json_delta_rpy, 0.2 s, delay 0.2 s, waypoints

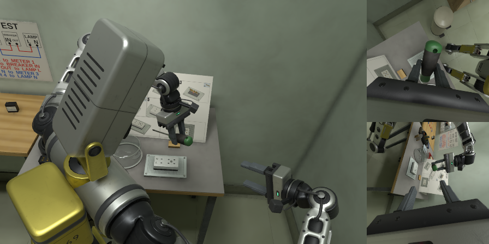R 396 -224 291, -7 93 -37, -3 37 93, 60. L 385 52 220, 4 -31 -95, -100 -9 -1, 32. Base. Camera -102 -421 925, 54 50 -68, 74 -67 8

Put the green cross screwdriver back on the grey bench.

{"right": {"position": {"x": 0.0, "y": 1.5, "z": 0.0}, "rotation": {"roll": 0.0, "pitch": 0.0, "yaw": 0.1}}, "left": {"position": {"x": -0.2, "y": 0.8, "z": 0.1}, "rotation": {"roll": -0.7, "pitch": -0.1, "yaw": 0.4}, "grip": 0.00}, "base": {"forward": 0.0, "left": 0.0, "turn_left": -3.4}}
